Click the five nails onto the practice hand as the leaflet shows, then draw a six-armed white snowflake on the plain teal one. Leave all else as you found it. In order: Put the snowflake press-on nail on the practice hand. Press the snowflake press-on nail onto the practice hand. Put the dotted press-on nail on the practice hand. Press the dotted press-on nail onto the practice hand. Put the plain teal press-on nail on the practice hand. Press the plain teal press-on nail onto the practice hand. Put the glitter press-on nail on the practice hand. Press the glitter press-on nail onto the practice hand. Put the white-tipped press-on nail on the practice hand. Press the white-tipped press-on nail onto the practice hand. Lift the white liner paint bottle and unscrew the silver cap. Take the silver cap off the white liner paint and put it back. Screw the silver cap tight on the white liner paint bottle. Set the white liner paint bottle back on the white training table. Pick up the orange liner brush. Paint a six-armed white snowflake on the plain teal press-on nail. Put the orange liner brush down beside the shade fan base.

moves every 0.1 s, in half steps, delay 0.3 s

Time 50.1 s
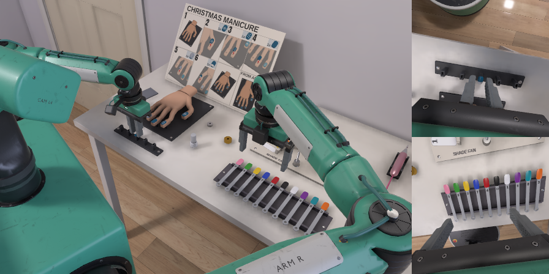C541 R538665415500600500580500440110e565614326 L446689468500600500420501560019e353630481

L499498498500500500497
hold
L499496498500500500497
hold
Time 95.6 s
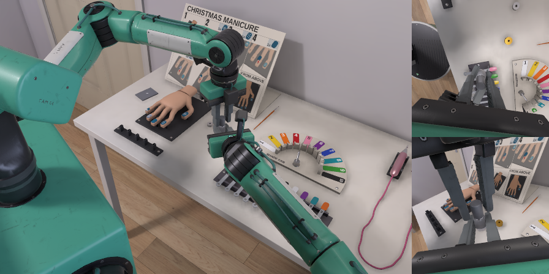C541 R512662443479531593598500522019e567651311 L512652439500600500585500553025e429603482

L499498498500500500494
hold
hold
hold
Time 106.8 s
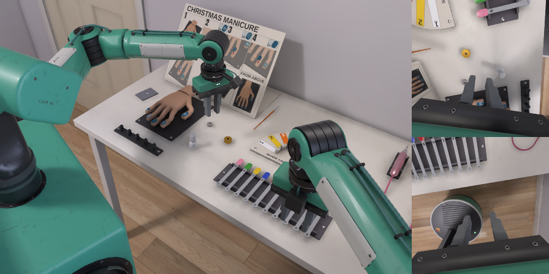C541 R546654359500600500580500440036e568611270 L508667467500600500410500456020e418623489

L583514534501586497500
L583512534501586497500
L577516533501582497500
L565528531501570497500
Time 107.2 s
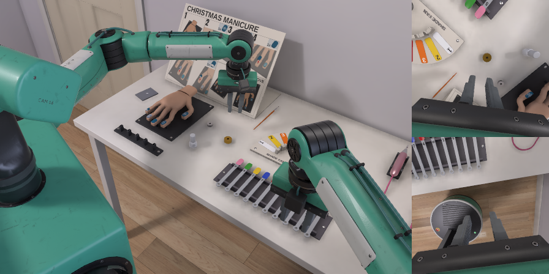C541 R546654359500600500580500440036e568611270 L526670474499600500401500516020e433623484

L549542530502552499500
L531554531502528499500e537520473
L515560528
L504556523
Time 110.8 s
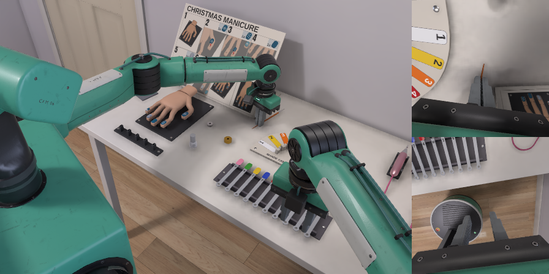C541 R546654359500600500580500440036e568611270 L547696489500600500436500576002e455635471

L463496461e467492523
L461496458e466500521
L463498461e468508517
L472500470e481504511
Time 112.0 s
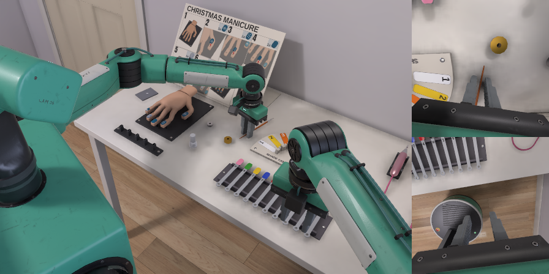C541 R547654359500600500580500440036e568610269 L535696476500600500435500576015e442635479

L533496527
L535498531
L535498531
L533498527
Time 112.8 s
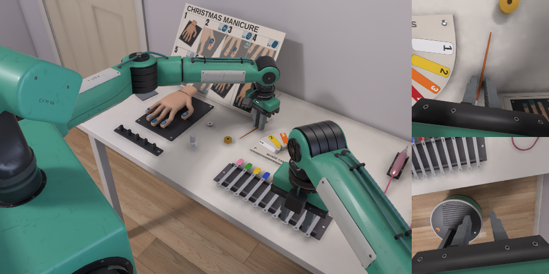C541 R547654359500600500580500440036e568610270 L547696486500600500435500576015e454635472

hold
L498498501
L498500501
L499502503
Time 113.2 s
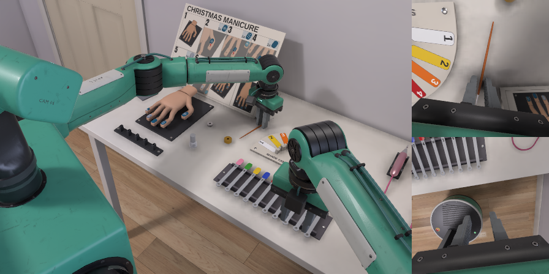C541 R546654359500600500580500440036e568610269 L549696487500600500435500576015e457635470

L499502503500500500494
L498500501
L497500499500500500497
hold
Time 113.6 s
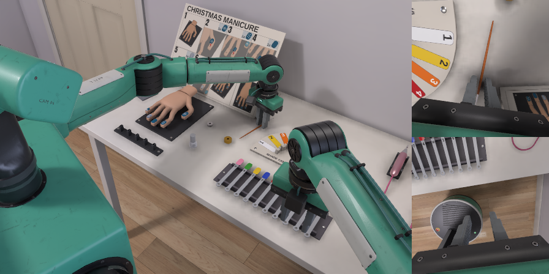C541 R546654359500600500580500440036e568610269 L549696488500600500436500576015e457635470

L497496499
L496476497
L493452492500500500497
L485430481e484464513
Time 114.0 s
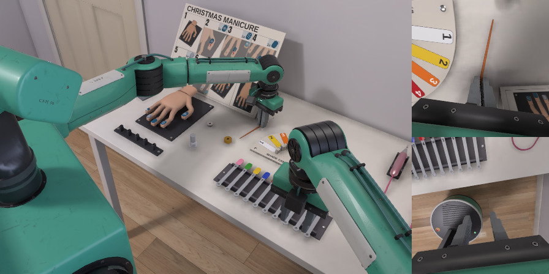C541 R546654359500600500580500440036e568610269 L549696488500600500436500576004e457635470

L475420471
L466410466500500500504
L458410466498498501500
L447428483496480505500
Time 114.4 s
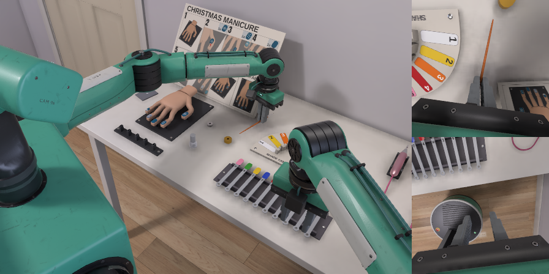C541 R547654359500600500580500440036e568611269 L548688486500600500436500577004e455631472

L436452503491458509500e460480522
L426476527485442510500e453494526
L419490540481434511500e443504529
L416498546481428511500
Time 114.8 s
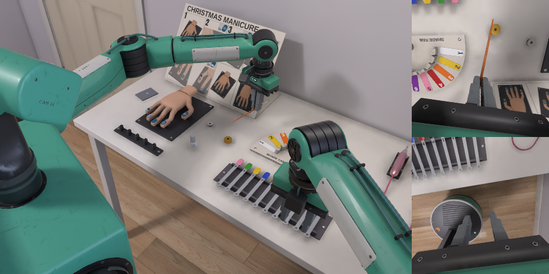C541 R546654359500600500580500440036e568611270 L540671480499600500432500573004e447624477

L417498548482428508500
L419500547480430504500
L421498548479430503500
L423496547479430500500e410512522
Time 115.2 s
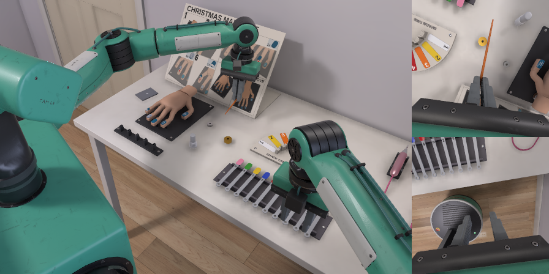C541 R547654359500600500580500440036e568610270 L524668487496599486406501535004e434623484

L426496548480430497500
L426496548481430494500
L427496549482430492500
L428496551483428489500
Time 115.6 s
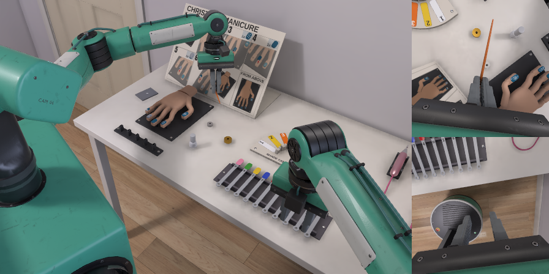C541 R546654359500600500580500440036e568611269 L507668498505596472401500484004e415627489

L429496553483430486500e390506494
L428496556487430484500
L428496556489430483500
L428496556492430482500
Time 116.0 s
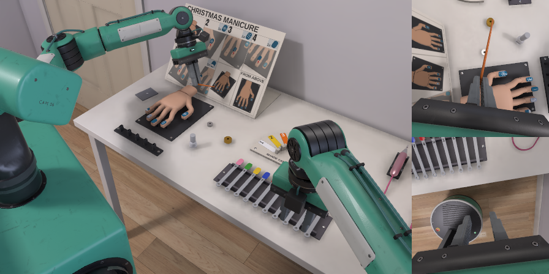C541 R546654359500600500580500440036e568611270 L492667508527590467423500436004e391630491

L427496558494430481500
L426494561496430480500
L426496561498430480500
L429508553501432481500
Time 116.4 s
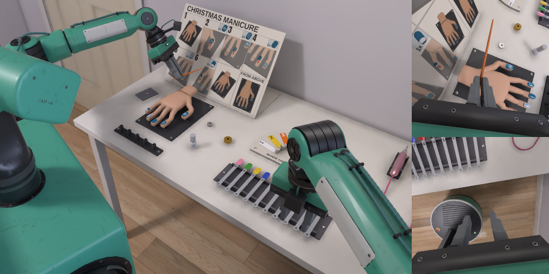C541 R546654359500600500580500440036e568611270 L477667521552583480464500407004e367630487

L432522542502440483500
L440538524503464489500
L449552507
L461556496
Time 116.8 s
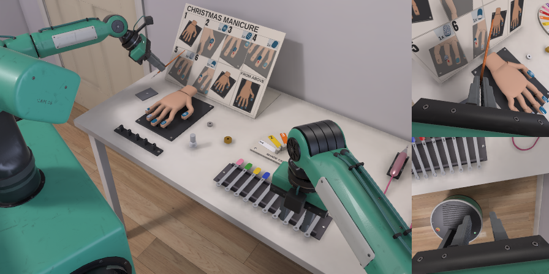C541 R546654359500600500580500440036e568611270 L462667533567574510514500401004e346628478

L473546492
L484526493
hold
hold
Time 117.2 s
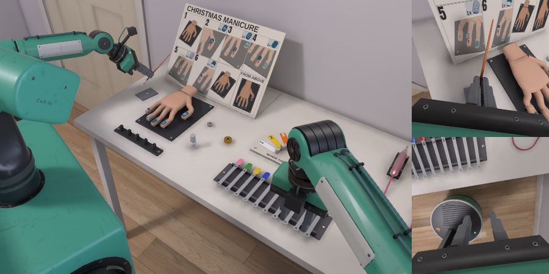C541 R546654359500600500580500440036e568611270 L451678537568570521530500405004e337626472

hold
hold
L501498497500498500500
L503496496
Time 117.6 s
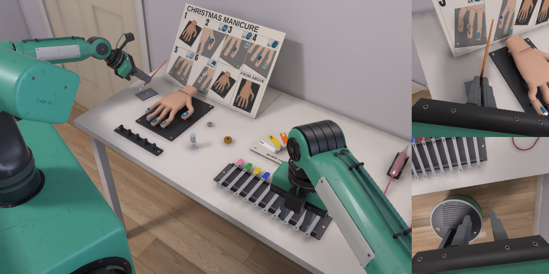C541 R546654359500600500580500440036e568611270 L449681536568570521530500405004e336626471

L503496496500500500500
hold
hold
L512500500
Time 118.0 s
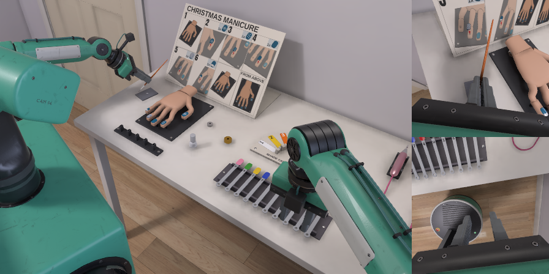C541 R546654359500600500580500440036e568611270 L449681536568570522531500405004e336626471

L523504504
L529508507
L527508508
L521506505
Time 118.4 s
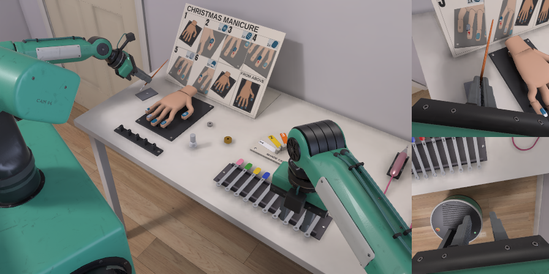C541 R546654359500600500580500440036e568611270 L450681536568570521530500405004e337626472

L513504502
L507504501
L506504499
hold
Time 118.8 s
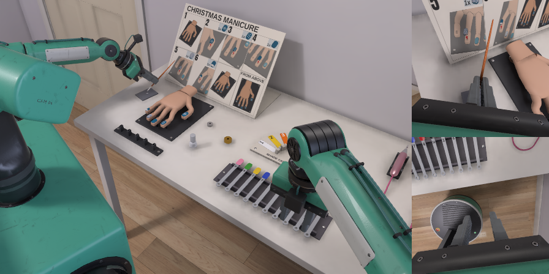C541 R546654359500600500580500440036e568611270 L456684538568571521530500405004e342628475

L501498497
L496486497
L494476497
L494480497
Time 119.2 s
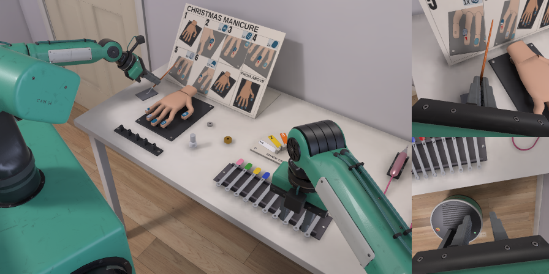C541 R546654359500600500580500440036e568611270 L457685538567571521530500405004e343629476

hold
hold
hold
L501496497
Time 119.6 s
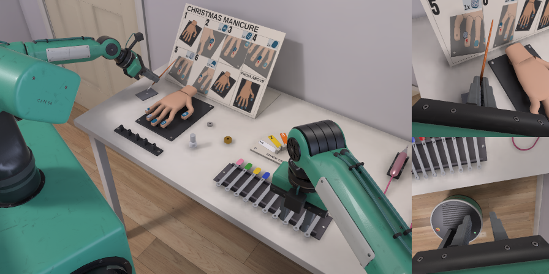C541 R546654359500600500580500440036e568611270 L456682538568571521530500405004e342628475

L501492497
L499472498
L500448496
L501430486500502500500
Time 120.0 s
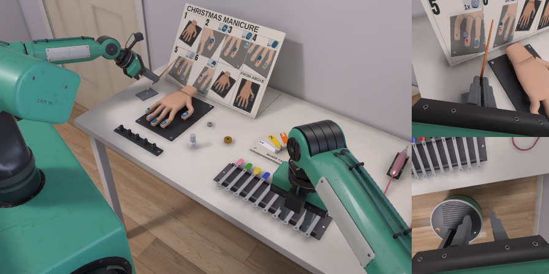C541 R546654359500600500580500440036e568611270 L456682538568571521530500405004e342628475

L504426470500508500500
L509442445499532503500
L512466418500556504500
L514484401500570504500
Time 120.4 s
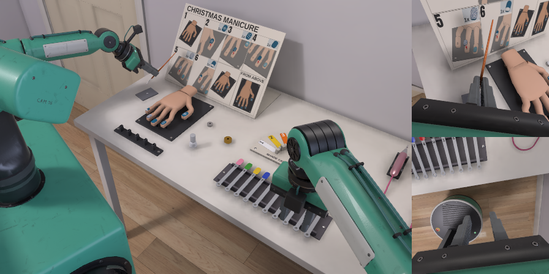C541 R546654359500600500580500440036e568611270 L456673537568570521530500405004e341627474

L513494390500574504500
L513496386500574504500
L513498386500572504500
Re500500500 L509498388500572504500e538504523
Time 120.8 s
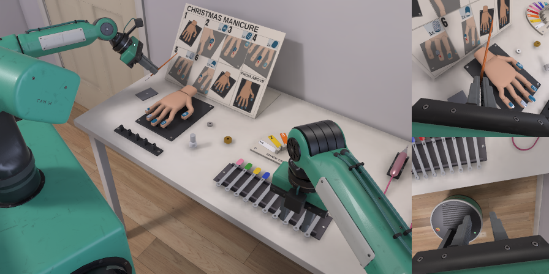C541 R546654359500600500580500440036e568611270 L458665522569573499497501400004e341626474

L507498389500574504500
L507496391502574504500
L508502393504572503500
L505512409504562503500
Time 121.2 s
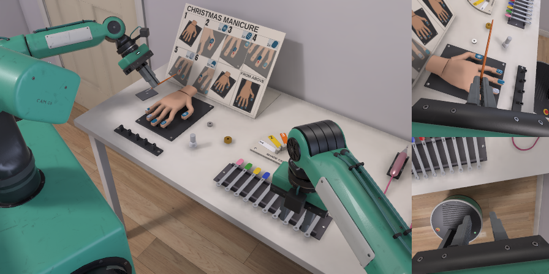C541 R546654359500600500580500440036e568611270 L461665499557575466448500415004e346628477

L502526428502548504500
L502538458501528502500
L501542481
L499526494500502500500
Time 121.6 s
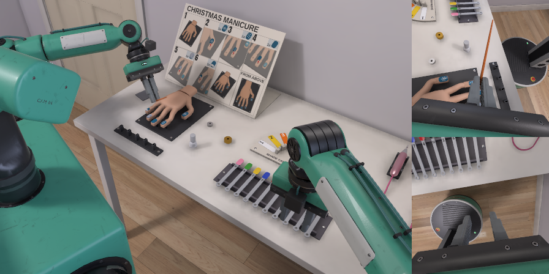C541 R546654359500600500580500440036e568611270 L462666478532577445413501450004e355630482

L497508499
hold
hold
L501498497
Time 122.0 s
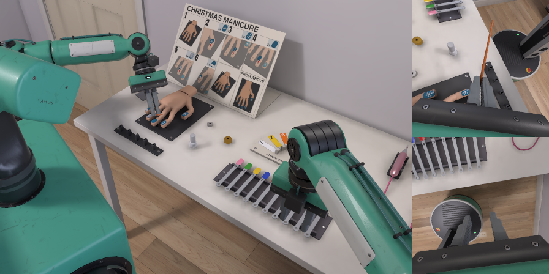C541 R546654359500600500580500440036e568611270 L462674473524578442408500462004e358632483

hold
L499500498
L497506504
L497512504
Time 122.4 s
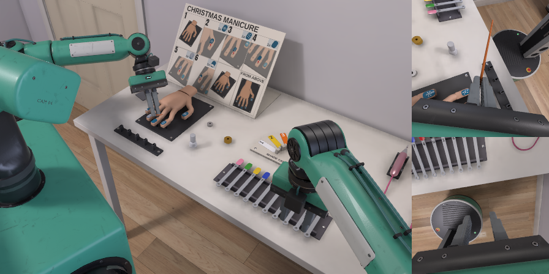C541 R546654359500600500580500440036e568611270 L462674473524578442408500462004e358632484

L499512498
L500510496
L501506493
L501504493
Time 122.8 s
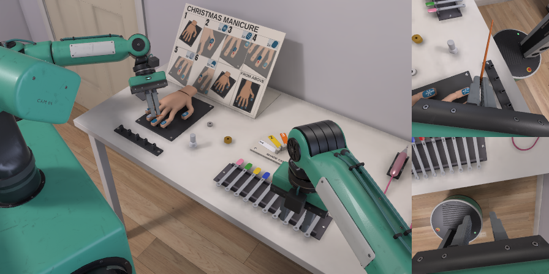C541 R546654359500600500580500440036e568611270 L462675474524578442408500462004e358632483

L502502495
L500502496
L500500496
L500498496
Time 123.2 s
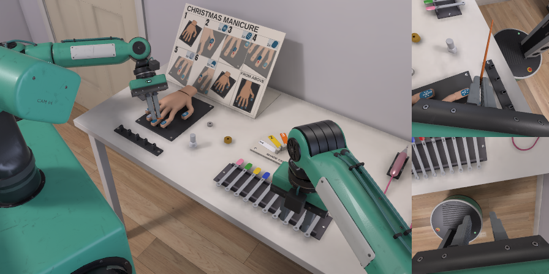C541 R546654359500600500580500440036e568611270 L463677473524578442408500462004e358633483

L502496495
hold
hold
L500498496
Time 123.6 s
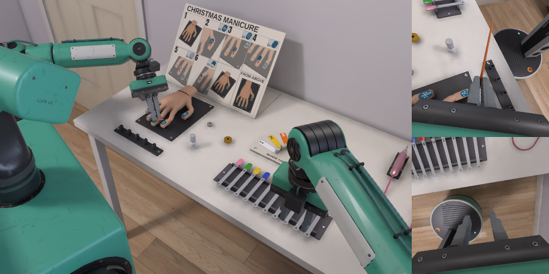C541 R546654359500600500580500440036e568611270 L463678472524578442408500462004e358633484

hold
L500498496
hold
hold
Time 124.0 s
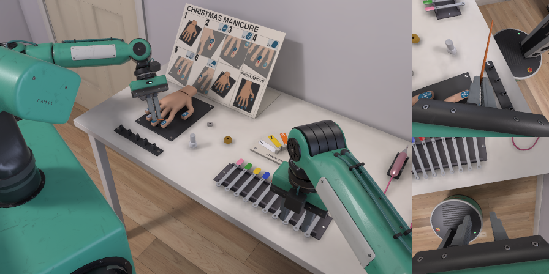C541 R546654359500600500580500440036e568611270 L463678472524578442408500462004e359633484

hold
hold
hold
L498500496
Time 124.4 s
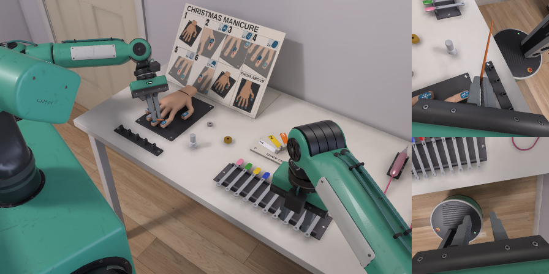C541 R546654359500600500580500440036e568611270 L463678472524578442408500462004e359633484

hold
hold
hold
L501498497
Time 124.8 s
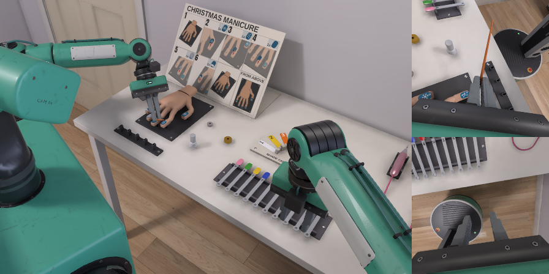C541 R546654359500600500580500440036e568611270 L463678472524578442408500462004e359633484

hold
hold
L502498495e504492503
Le504492503
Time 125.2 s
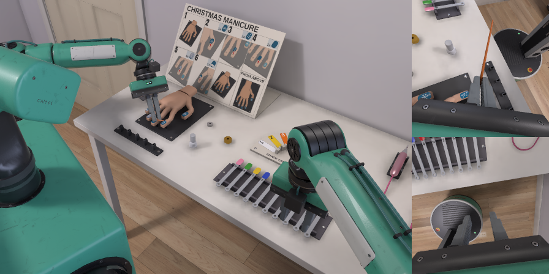C541 R546654359500600500580500440036e568611270 L463678471524578442408500462004e359633484

hold
L500500496
hold
hold
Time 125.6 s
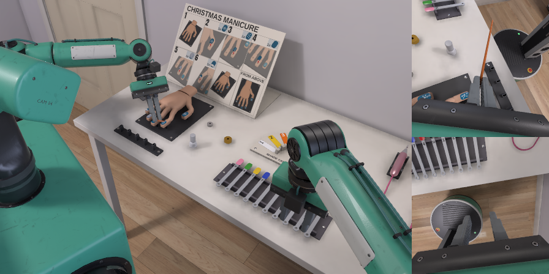C541 R546654359500600500580500440036e568611270 L463678471524578442408500462004e359631484

L500498496
hold
hold
L500498496
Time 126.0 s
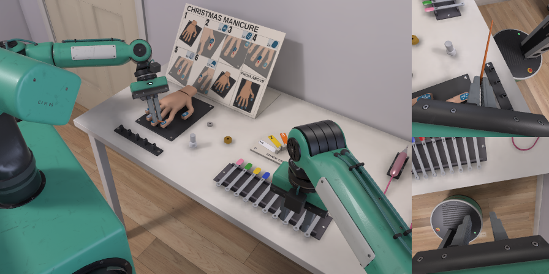C541 R546654359500600500580500440036e568611270 L463678471524578442408500462004e359632484

L500500496
hold
L501500497
hold
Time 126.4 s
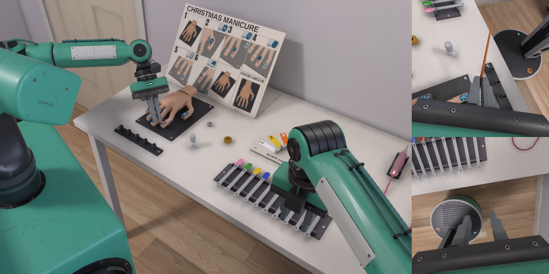C541 R546654359500600500580500440036e568611270 L464678470524578442408500462004e359632484

L502500495
hold
L501498497
L498492501
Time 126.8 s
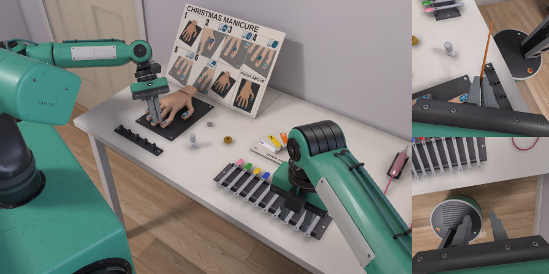C541 R546654359500600500580500440036e568611270 L464678470524578442408500462004e359632484

L497486504
L496484505
L496484505
L497488504
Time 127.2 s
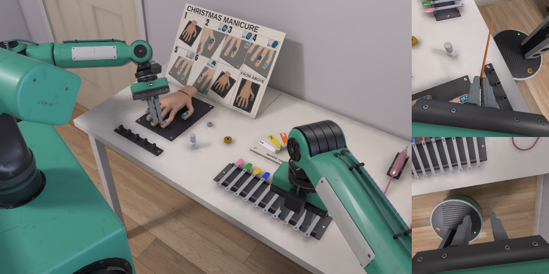C541 R546654359500600500580500440036e568611270 L464678470524578442408500462004e359632484

L498494501
hold
hold
L506496503499478498500
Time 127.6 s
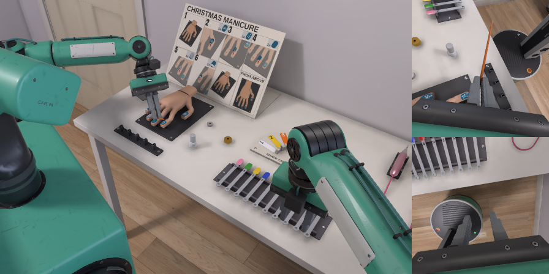C541 R546654359500600500580500440036e568611270 L463675471524578442408500462004e359631484

L512494509499456498500
L514494513498444496500
L514494517498440496500
L513494520498438496500
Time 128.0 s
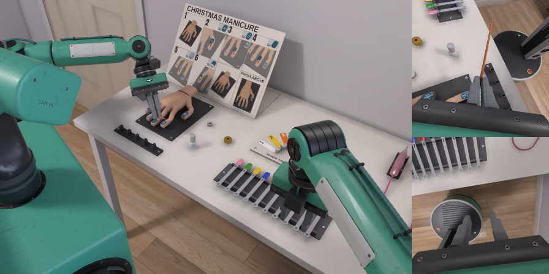C541 R546654359500600500580500440036e568611270 L464675472527578443410500457004e357631483

L513494520498436496500
L512496521498436496500
L508496523498438496500
L505496522498444496500
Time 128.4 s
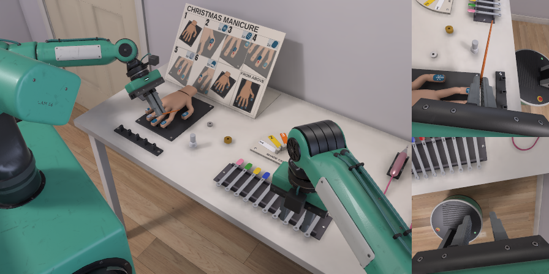C541 R546654359500600500580500440036e568611270 L467674476550576459436501423004e348629479

L502496517498454496500
L502498508499472498500
hold
hold
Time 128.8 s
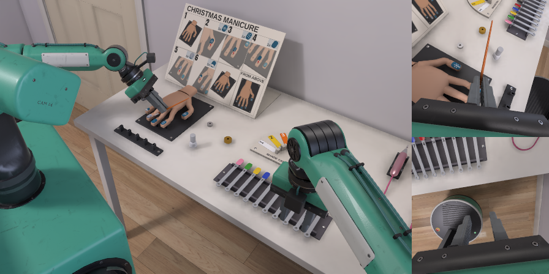C541 R546654359500600500580500440036e568611270 L469674481565574483475500403004e341627475

hold
L496504497
L495510498
L496514497
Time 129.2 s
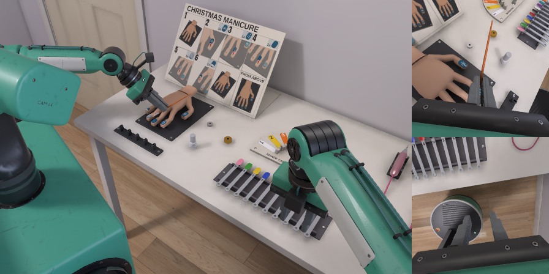C541 R546654359500600500580500440036e568611270 L469674482568573491487500401004e340627474

L499512498
L504508498
L504504498
L504504498
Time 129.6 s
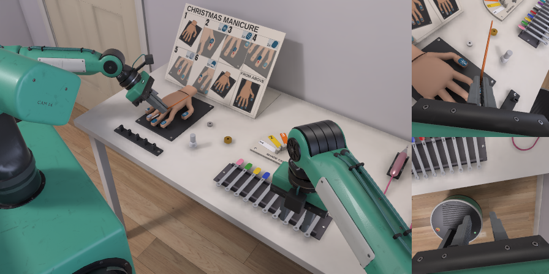C541 R546654359500600500580500440036e568611270 L469676482568573491487500401004e339627474

L504504498
hold
L504500498
L504498498
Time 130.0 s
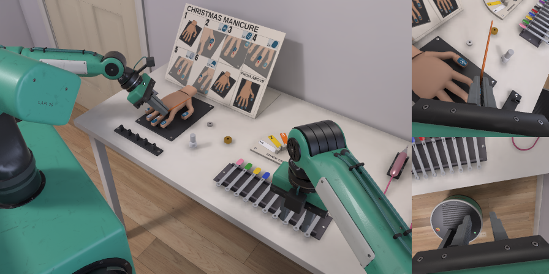C541 R546654359500600500580500440036e568611270 L469677482567573491487500401004e340628474

hold
L503496496
L503496496
L503498496
